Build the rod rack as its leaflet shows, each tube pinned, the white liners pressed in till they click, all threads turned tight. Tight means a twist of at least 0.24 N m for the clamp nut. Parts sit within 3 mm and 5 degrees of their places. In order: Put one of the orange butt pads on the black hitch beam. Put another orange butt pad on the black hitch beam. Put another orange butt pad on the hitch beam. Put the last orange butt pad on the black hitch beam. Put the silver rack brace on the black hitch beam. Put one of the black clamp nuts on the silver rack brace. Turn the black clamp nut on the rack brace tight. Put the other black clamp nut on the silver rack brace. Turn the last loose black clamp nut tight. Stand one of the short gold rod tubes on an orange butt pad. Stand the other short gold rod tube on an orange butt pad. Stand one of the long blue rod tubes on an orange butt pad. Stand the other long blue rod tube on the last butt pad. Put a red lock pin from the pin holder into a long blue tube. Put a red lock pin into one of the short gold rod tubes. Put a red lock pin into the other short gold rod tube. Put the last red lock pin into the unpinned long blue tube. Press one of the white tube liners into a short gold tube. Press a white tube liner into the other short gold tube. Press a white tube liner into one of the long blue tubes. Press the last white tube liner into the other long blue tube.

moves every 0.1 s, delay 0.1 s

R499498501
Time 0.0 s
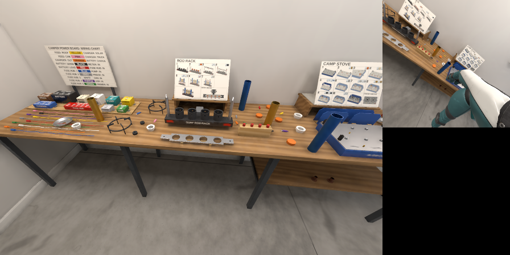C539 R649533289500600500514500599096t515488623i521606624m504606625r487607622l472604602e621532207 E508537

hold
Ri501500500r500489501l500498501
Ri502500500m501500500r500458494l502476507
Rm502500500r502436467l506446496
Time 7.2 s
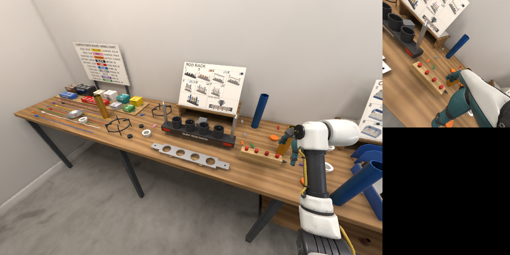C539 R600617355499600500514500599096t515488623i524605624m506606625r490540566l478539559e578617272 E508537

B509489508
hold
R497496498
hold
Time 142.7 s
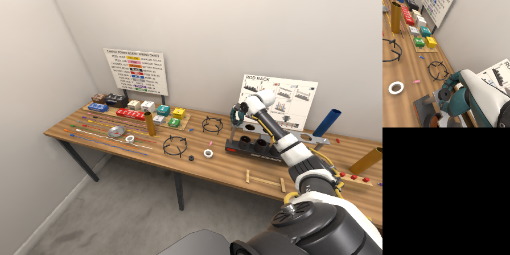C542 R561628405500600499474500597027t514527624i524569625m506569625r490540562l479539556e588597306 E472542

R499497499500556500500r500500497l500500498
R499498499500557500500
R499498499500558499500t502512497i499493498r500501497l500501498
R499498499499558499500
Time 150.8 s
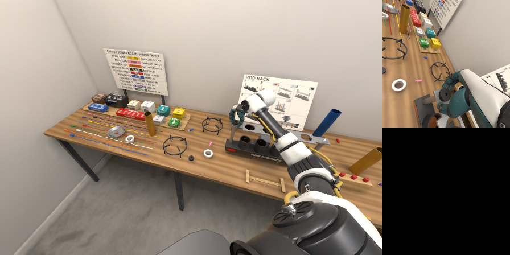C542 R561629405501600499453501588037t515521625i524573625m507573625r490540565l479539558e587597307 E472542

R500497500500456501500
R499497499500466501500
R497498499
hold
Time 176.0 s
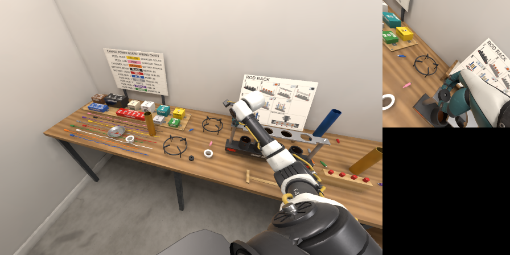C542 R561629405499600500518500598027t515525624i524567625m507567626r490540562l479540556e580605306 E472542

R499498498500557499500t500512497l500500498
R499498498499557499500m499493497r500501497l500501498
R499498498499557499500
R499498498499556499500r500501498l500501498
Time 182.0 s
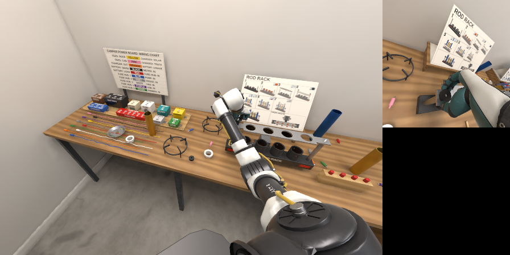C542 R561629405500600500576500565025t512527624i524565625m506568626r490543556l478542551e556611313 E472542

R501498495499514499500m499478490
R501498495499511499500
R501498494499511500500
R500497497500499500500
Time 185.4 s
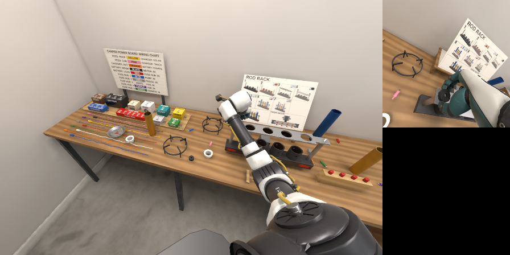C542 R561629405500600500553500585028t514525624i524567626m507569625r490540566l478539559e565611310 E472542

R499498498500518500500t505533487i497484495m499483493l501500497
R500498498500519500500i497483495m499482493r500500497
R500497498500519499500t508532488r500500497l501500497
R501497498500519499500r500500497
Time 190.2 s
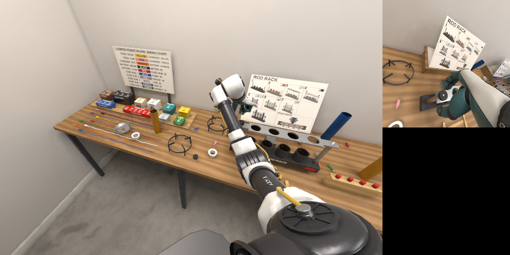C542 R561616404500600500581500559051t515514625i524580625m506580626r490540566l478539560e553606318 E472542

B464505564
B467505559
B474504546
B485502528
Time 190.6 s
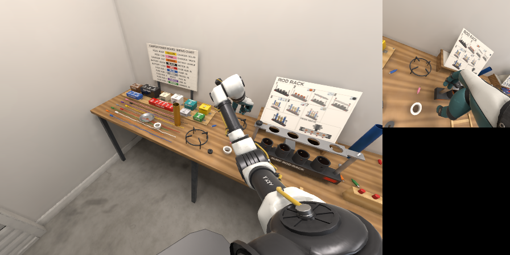C542 R561615406500600501581499559051t515514625i524580625m506580626r490540566l478539560e552606322 E472542

hold
hold
hold
hold
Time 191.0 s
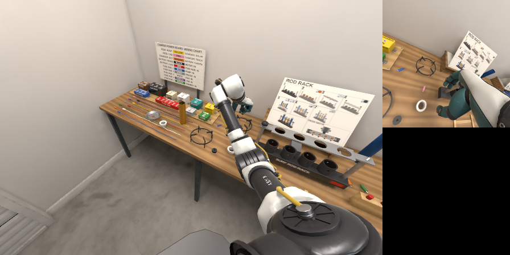C542 R561615406500600501581500559051t515514625i524580625m506580626r490540566l478539560e551606321 E472542

hold
hold
hold
hold
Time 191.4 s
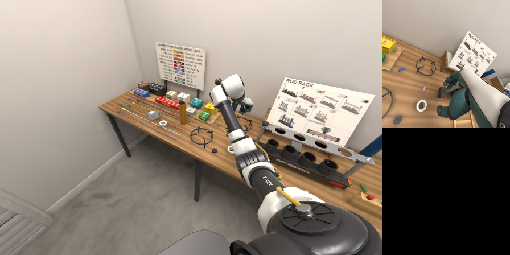C542 R561615405500600501581500559051t515514625i524580625m506580626r490540566l478539560e551606320 E472542

hold
hold
hold
R489519497500493500500
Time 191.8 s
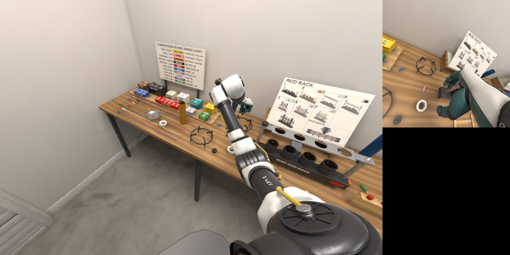C542 R561615405500600501581500559051t515514625i524580625m506580626r490540566l478539560e551606320 E472542

R479541496500486500500
R473557495500481500500
R473555495500481500500
R474555495500481500500
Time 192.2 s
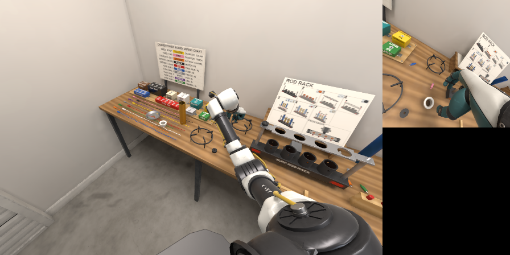C542 R555628405500600500571500570051t515514625i524580625m506580626r490540566l478539560e551613314 E472542

R474557496500481500500
R475557496501481500500
R475557496501481500500
R478557496500481500500
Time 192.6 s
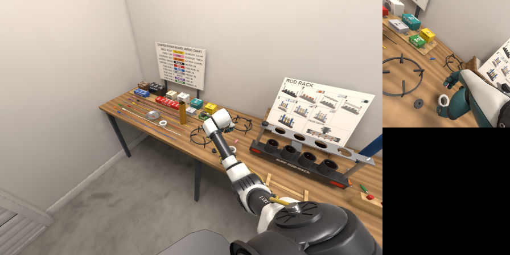C542 R544653403500600500548500588051t515514625i524580625m506580626r490540566l478539560e549621305 E472542

R481554496500482500500
R488536497500488501500
R495514498501495501500
hold
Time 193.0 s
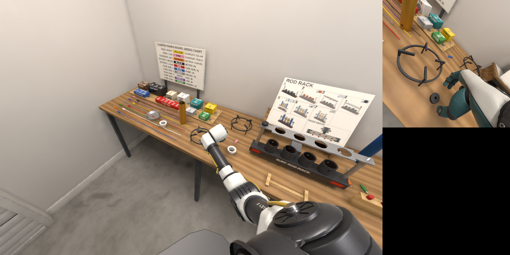C542 R538672402500600499530501595051t515514625i524580625m506580626r490540566l478539560e546625300 E472542

hold
R500498499
R500509500
R500528500
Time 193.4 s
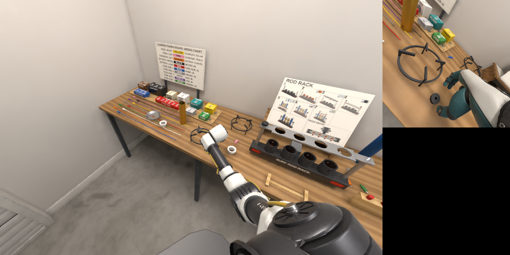C542 R538672403500600500530500595051t515514625i524580625m506580626r490540566l478539560e546625300 E472542

R499539500
R499537499
R500523499
R500510498
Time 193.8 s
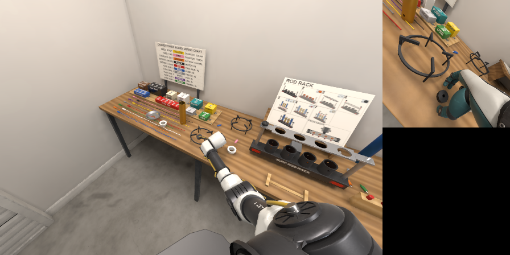C542 R538684403500600500530500595051t515514625i524580625m506580626r490540566l478539560e542625300 E472542

hold
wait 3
R500498499
R500498500
hold
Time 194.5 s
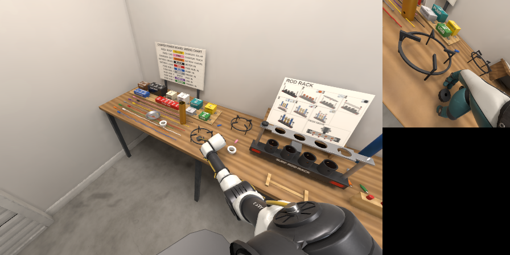C542 R538687403500600500530500595051t515514625i524580625m506580626r490540566l478539560e542625300 E472542

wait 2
Rt500505500i500495500m500495500
hold
Rt500505500i500495500m500495500
Rt500505500i500495500m500495500
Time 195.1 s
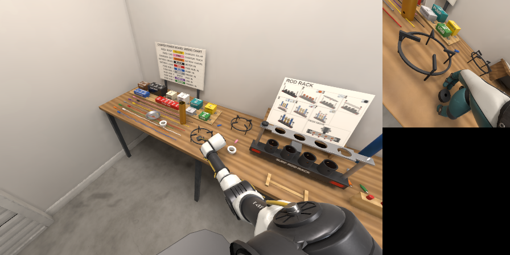C542 R538687403500600500530500595045t515517625i524576625m506576626r490540566l478539560e542625301 E472542

Rt500505500i500495500m500495500
Rt500505500i500495500m500495500
Rt500505500i500495500m500494500
Rt500505500i500495500m500494500
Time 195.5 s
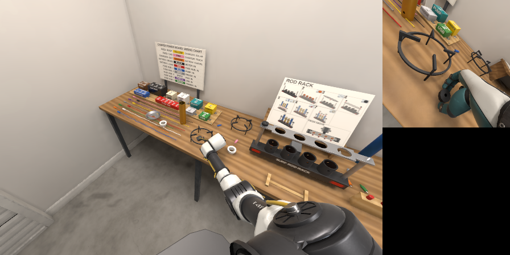C542 R538687403500600500530500595033t515522625i524570625m506571626r490540566l478539560e542625301 E472542

Rt500503500i500495500m500497500
Rt500501499i500495500m500500499
Rt500506499i500499500m500497499
Rt501511498i500498499m500495498r500500498l501500498
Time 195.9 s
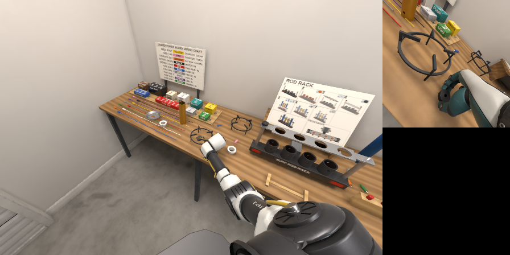C542 R538687403500600500530500595029t515524625i524566626m506568626r490540566l478539560e542625301 E472542

Rt501514497i499497498m500493498r500500497
Rt501511498m500494499l501500497
R500495498i499496499m500494498r500500497l501500497
R500481498r500500497
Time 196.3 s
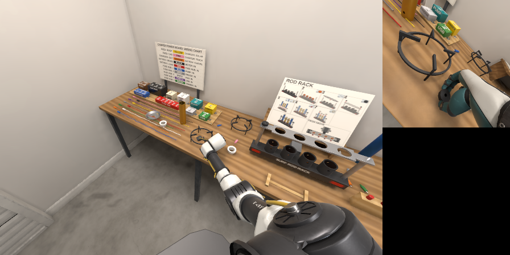C542 R538687403500600500530500595027t515525625i524567625m506568626r490540564l479539558e542625301 E472542

R500465499500498500500l500500498
R498456499500493500500r500500497l500500498
R495459498500486500500t501511497i499495499l500500498
R492464498500481500500t501513497m500493498r500501497l500501498
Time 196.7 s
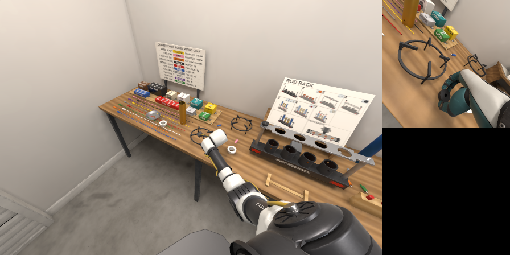C542 R538677403500600500527500596027t515525625i524567625m506568626r490540561l479539555e545625299 E472542

R490468499500479500500l500501498
R488471499500479500500r500501498l500501498
R486472498500479500500i500494499r500501498
R485472498500479500500
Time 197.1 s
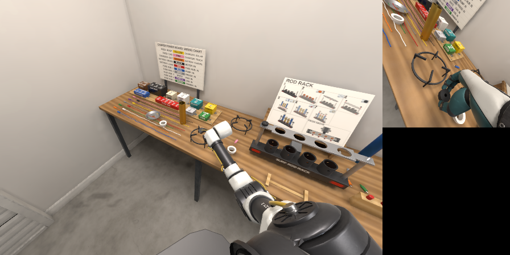C542 R534665403500600500501500600027t515525625i523567625m506568626r490541558l478540552e551624300 E472542

R485472498500479500500r499501499l500501499
R485472498500479500500
R484473498500479500500
R484472499500478500500r500502499
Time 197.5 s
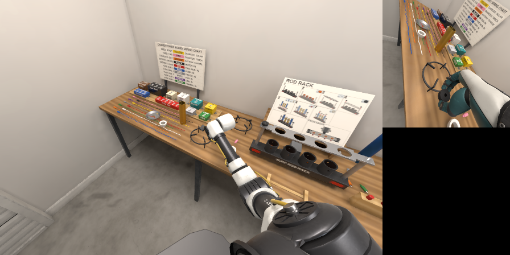C542 R529655402500600500473500596027t515525625i524566626m506568626r490541556l478541551e554622303 E472542

R484472498500478501500
R484473498499479501500
R484473498499479500500
R484473498500479500500
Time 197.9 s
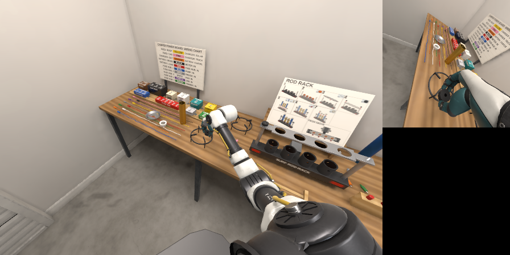C542 R523645402500600500446500584027t515525625i524566626m506568626r490543555l478542551e555618307 E472542

R484473498500479500500
R484473497500479501500
R484473498500479500500
R484473498500479500500
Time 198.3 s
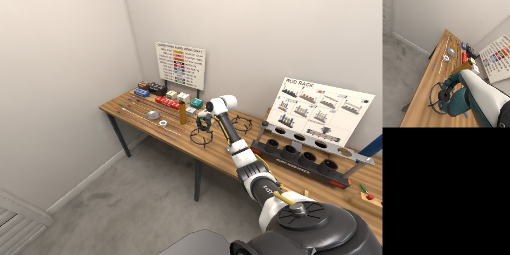C542 R517637402500600500427500569027t515525625i524566626m506568626r490543555l478542551e552612314 E472542

R483472498500479500500
R483473497500479500500
R483473497500478500500
R483473497500478500500
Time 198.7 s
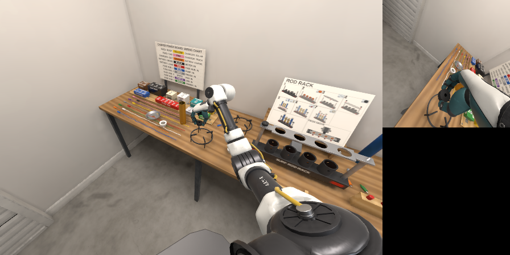C542 R510626401500600500410500543027t515525625i524566626m506568626r490543555l478542551e547606321 E472542

R484473498500479500500
R483473498500479500500
R485474498500481500500
R489482497499487500500
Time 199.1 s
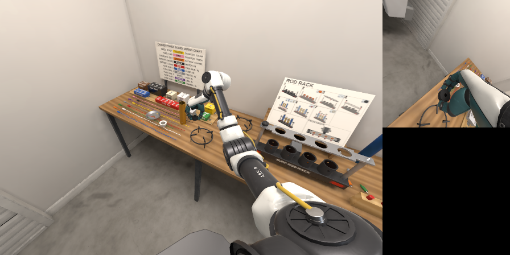C542 R504616401500600500401500515027t515525625i524566626m506568626r490543555l478542551e539597328 E472542

hold
R499497498500499500500
hold
R500498498
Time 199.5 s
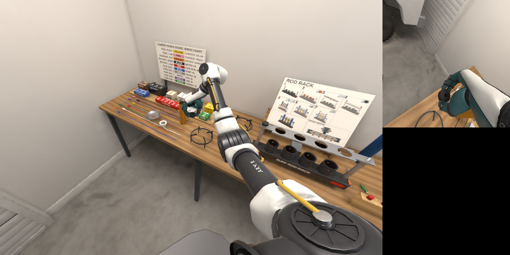C542 R502612401500600500400500503027t515525625i524566626m506568626r490543555l478542551e535592330 E472542

hold
hold
B499499499
B498497497
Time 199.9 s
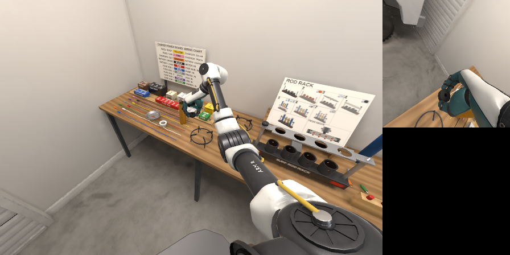C542 R502612401500600500400500503027t515525625i524566626m506568626r490543555l478542551e535592330 E472542

B496493495
B494489492
B491485488
B489481485
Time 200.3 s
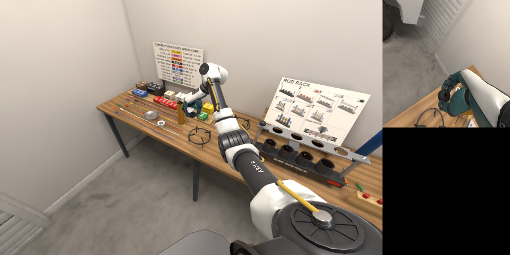C542 R502612401500600500400500503027t515525625i524566626m506568626r490543555l478542551e537592330 E472542

B487477482
B485474480
B483471477
B482468475
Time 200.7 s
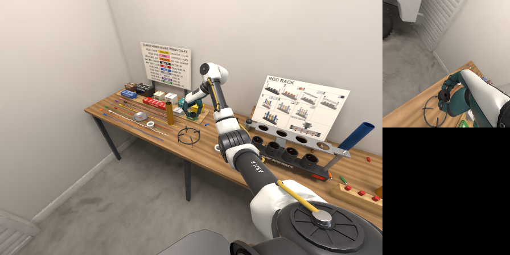C542 R502612401500600500400500503027t515525625i524566626m506568626r490543555l478542551e536592330 E472542

Ri498494498 B480466473
B478464471
B477462469
B477460468
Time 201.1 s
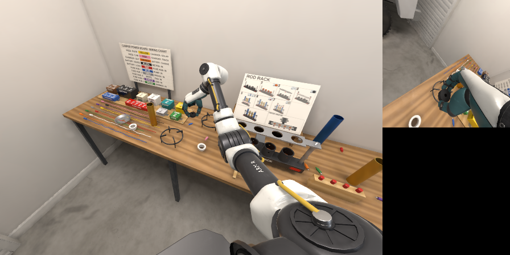C542 R502612401500600500400500503027t515525625i523566625m506568626r490543555l478542551e536592330 E472542

B475458467
B475457467
B475457467
B474457466
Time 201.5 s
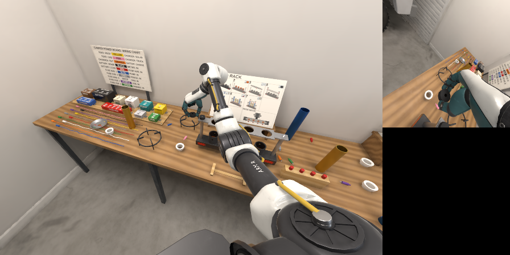C542 R502612401500600500400500503027t515525625i523566625m506568626r490543555l478542551e536592330 E472542

B474457465
B474457466
B475459467
B476460468
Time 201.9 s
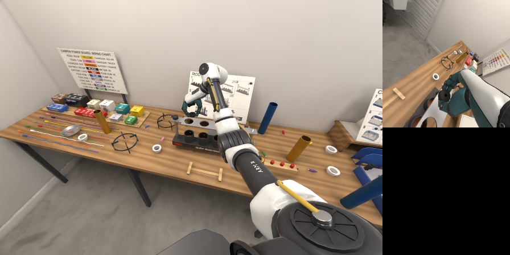C542 R502612401500600500400500503027t515525625i523566625m506568626r490543555l478542551e535592330 E472542

B477461469
B478463471
B479465472
B481468474
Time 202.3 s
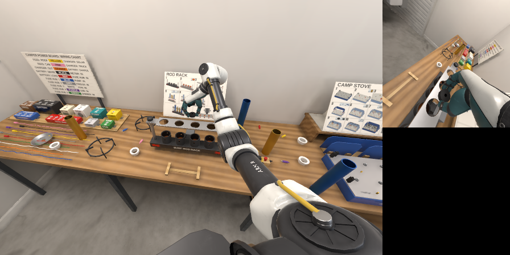C542 R501612401500600500400500503027t515525625i523566625m506568626r490543555l478542551e535592330 E472542

B483470476
B484473479
B486476481
B488480484
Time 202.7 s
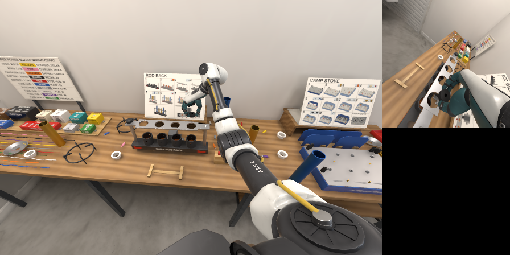C542 R501612401500600500400500503027t515525625i523566625m506568626r490543555l478542551e534592330 E472542

B491484487
B493487490
B495491493
B498495497
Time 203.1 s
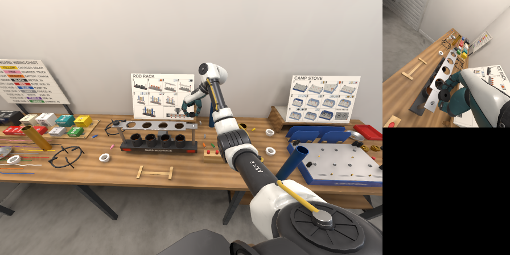C542 R501612401500600500400500503027t515525625i523566625m506568626r490543555l478542551e535592330 E472542

hold
hold
hold
hold
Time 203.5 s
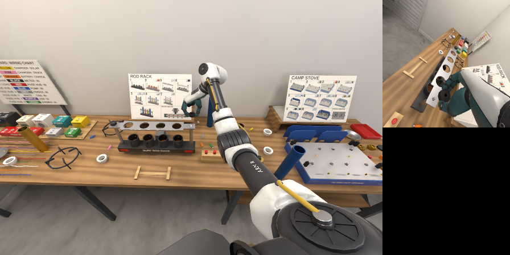C542 R501612401500600500400500503027t515525625i523566625m506568626r490543555l478542551e535592330 E472542

hold
R500512498
R498525498
R496532498
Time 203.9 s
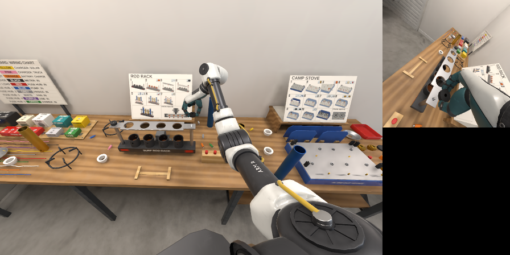C542 R502613401500600500400500503027t515525625i523566625m506568626r490543555l478542551e535592330 E472542

R497525499
R499514498
R500505498t500512497i500494498
hold
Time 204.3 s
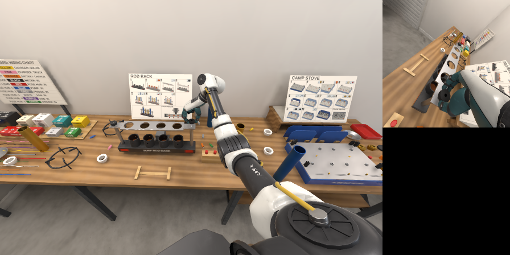C542 R501624401500600500400500503027t515525625i523566625m506568626r490543555l478542551e535596328 E472542

hold
hold
R499499498
R499501498
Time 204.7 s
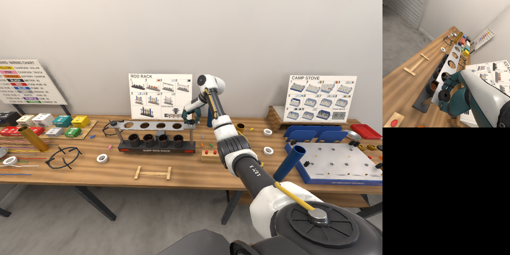C542 R501624401500600500400500503027t514525625i524566625m506567626r490543555l478542551e535597328 E472542

R500503498
R500504499
R500505499
R500498498
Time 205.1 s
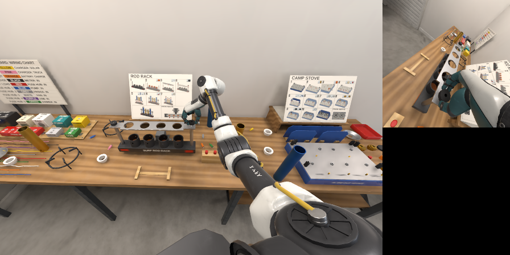C542 R501625401500600500400500503027t514525624i524566625m506568626r490543555l478542551e535597327 E472542

hold
hold
hold
hold
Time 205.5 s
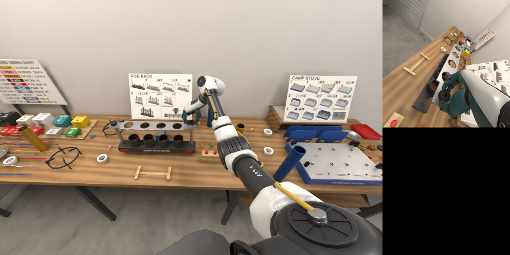C542 R501625401500600500400500503027t514525624i524566625m506568626r490543555l478542551e535597327 E472542

hold
R500497498t503512497
R500492498
R500486498
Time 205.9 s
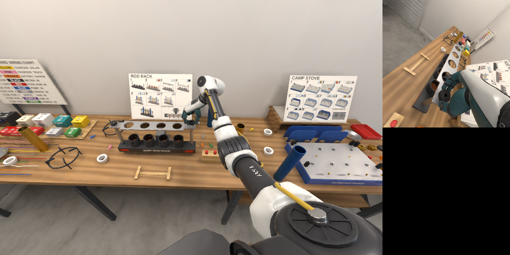C542 R501625401500600500400500503027t514525624i524566625m506568626r490543555l478542551e535597327 E472542

R499480498
R498479498
R498484499
hold
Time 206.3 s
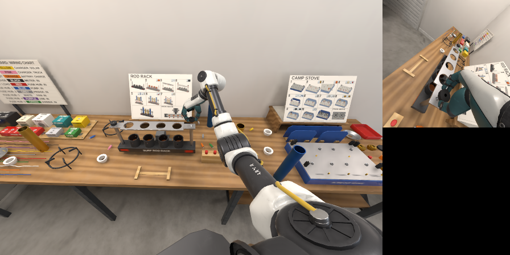C542 R501619401500600500400500503027t516525624i524566625m506567626r490543555l478542551e535595328 E472542

hold
hold
Rt500512498
hold
R499498497
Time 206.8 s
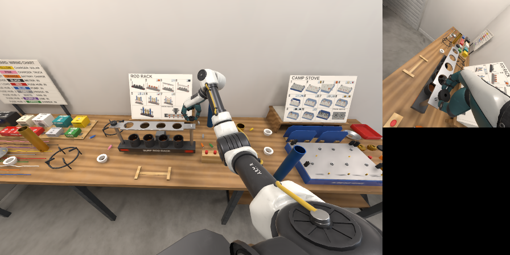C542 R501618401500600500400500503027t516525624i524566625m506567626r490543555l478542551e535594329 E472542

hold
hold
hold
R499506499
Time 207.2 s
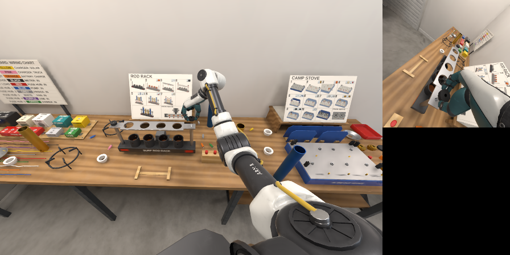C542 R501618401500600500400500503027t515525625i524566625m506567626r490543555l478542551e535595329 E472542

R499513499
R500515499
R500510499
R500505499
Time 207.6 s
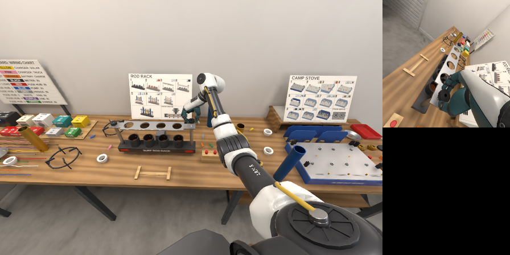C542 R500623401500600500400500503027t515525625i524566625m506567626r490543555l478542551e535596328 E472542

hold
R499498498
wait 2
R500499498
R500501498
